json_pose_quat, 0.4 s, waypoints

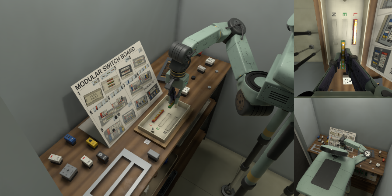R 527 90 895, -1 -1 -100, 100 0 -1, 11. Base. Camera 235 741 1566, 41 -60 -69, -82 -57 1
{"arm": {"position": [0.527, 0.090, 0.895], "rotation": [0.002, 0.709, 0.706, -0.006], "gripper": 0.011}, "base": [0.000, 0.000, 0.000]}

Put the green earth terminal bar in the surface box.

{"arm": {"position": [0.532, 0.150, 0.874], "rotation": [0.000, 0.706, 0.709, -0.002], "gripper": 0.000}}
